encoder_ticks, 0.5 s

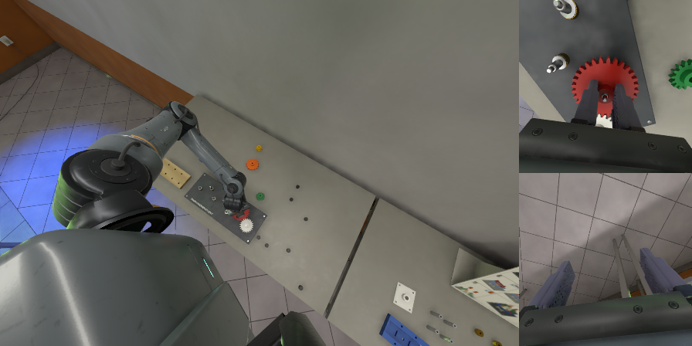R joints -37 90 -57 119 5 -28 88, 20 -440 95, 0 0 -100, 0 100 0, 94. L joints 39 50 -103 112 -45 -47 33, 195 216 53, 0 0 -100, 98 -20 0, 23. Torso joints 622. Base. Head 54 69. Camera 193 45 929, 21 29 -93, 81 -59 0
1628,3076,1395,3400,2104,1724,3048,94,2488,2621,881,3324,1540,1514,2427,23,622,0,0,2048,2663,2831

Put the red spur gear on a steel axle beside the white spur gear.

1628,3076,1395,3400,2104,1724,3048,94,2488,2621,881,3325,1539,1513,2427,36,622,0,0,2048,2662,2831
